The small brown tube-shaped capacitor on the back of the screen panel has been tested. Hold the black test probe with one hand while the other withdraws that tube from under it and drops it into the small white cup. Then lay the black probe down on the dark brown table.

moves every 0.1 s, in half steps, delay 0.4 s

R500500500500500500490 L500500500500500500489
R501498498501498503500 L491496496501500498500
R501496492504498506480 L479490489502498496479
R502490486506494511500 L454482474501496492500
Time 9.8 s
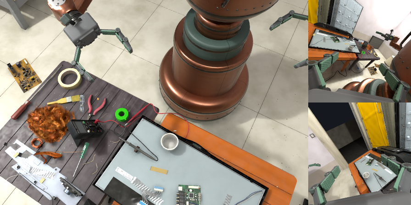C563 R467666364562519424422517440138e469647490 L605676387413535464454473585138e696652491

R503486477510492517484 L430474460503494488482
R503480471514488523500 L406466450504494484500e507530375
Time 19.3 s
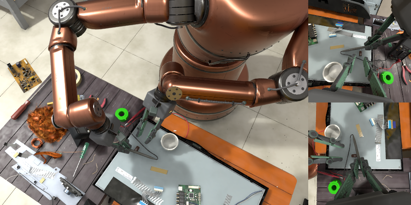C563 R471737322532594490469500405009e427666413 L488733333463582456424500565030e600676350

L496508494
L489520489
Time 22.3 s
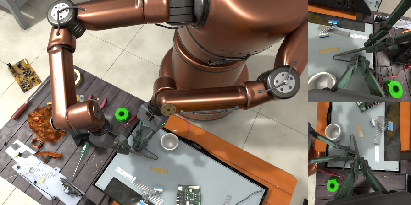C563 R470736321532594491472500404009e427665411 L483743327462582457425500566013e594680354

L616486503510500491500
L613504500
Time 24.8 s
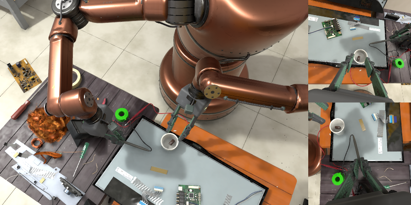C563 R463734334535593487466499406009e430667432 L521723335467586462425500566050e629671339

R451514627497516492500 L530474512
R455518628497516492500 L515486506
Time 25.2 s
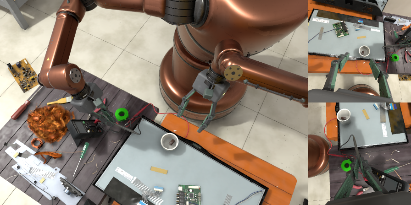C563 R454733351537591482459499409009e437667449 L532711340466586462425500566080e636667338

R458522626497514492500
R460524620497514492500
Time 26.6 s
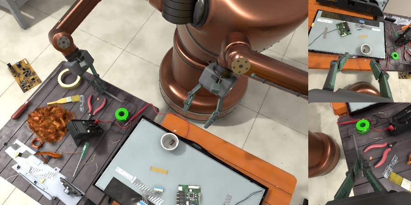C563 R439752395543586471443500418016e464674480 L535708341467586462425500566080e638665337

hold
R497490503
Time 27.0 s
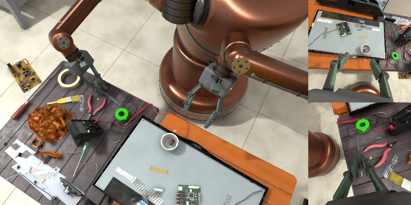C563 R439752395543586471443500418023e464674480 L535708341467586462425500566080e638665337

R479422515500500500531e499460513
R472402521
R467390523500500500537
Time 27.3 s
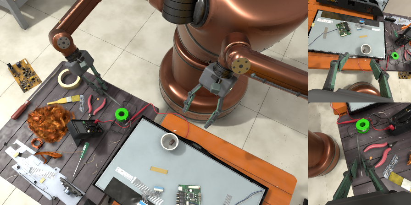C563 R439752395542586471443500418023e464674480 L535708341467586462425500566080e638665337

R467390521500500500500e496450509
R471400518500500500527e501476507
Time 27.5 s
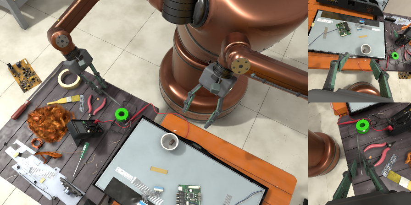C563 R438749396542586471443501418028e463672481 L535708341467586462425500566080e638665337

R478422517e501492503
R484444513
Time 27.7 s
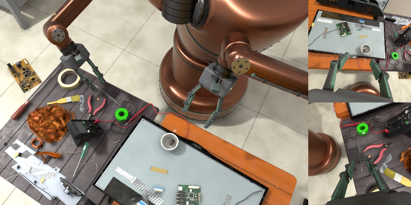C563 R436742398542586471443500418045e463668482 L535708341467586462425500566080e638665337

R491468507
hold
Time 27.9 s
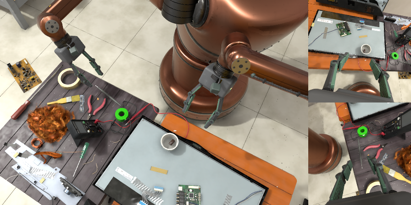C563 R432731400542586471443500418067e463662483 L535708341467586462425500566080e638665337

hold
hold
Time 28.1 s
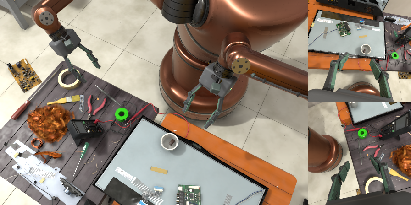C563 R431724401542586471443500418080e463662483 L535708341467586462425500566080e638665337

hold
R500498500
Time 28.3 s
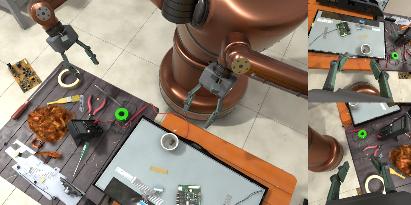C563 R430722402542586471442500418080e463661483 L535708341467586462425500566080e638665337

hold
hold
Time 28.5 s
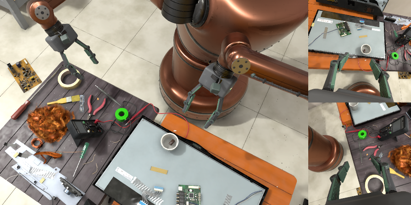C563 R430722402542586471443500418080e463661483 L535708341467586462425500566080e638665337

hold
hold
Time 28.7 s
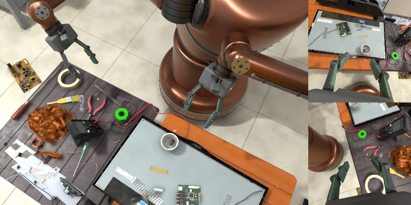C563 R430722402542586471443500418080e463661483 L535708341467586462425500566080e638665337

hold
hold
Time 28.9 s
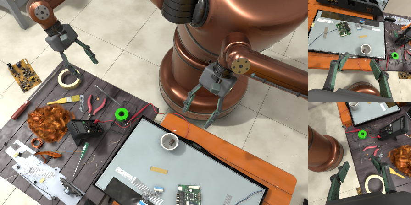C563 R430721402542586471443500418080e463661483 L535708341467586462425500566080e638665337

hold
hold
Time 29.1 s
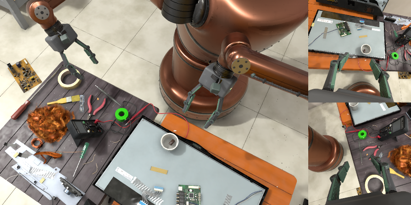C563 R430721402542586471443500418080e463661483 L535708341467586462425500566080e638665337

done
